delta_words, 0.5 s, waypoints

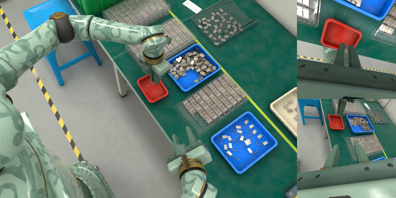R 109 737 219, -6 51 86, 79 -50 36, 38. L 33 826 460, 7 99 -12, 66 -13 -74, 11. Camera 915, 1 91 42, 100 -1 0

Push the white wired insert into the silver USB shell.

R right 0 L left 1 down 56 away 14 tipaway 7 cw 12 tipleft 3 close 9
